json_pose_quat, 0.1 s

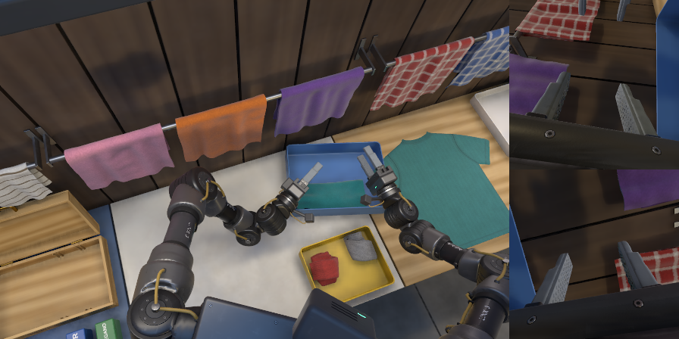R 677 -136 233, 79 61 5, -4 -3 100, 57. L 594 4 226, 87 -48 9, 15 8 -99, 57. Camera 79 79 1284, 41 9 -91, 23 -97 0
{"right": {"position": [0.677, -0.136, 0.233], "rotation": [0.319, 0.301, 0.620, 0.650], "gripper": 0.057}, "left": {"position": [0.594, 0.004, 0.226], "rotation": [0.420, -0.302, 0.602, -0.608], "gripper": 0.057}}

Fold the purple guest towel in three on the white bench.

{"right": {"position": [0.681, -0.126, 0.241], "rotation": [0.341, 0.272, 0.583, 0.686]}, "left": {"position": [0.596, 0.015, 0.235], "rotation": [0.460, -0.279, 0.591, -0.601], "gripper": 0.061}}
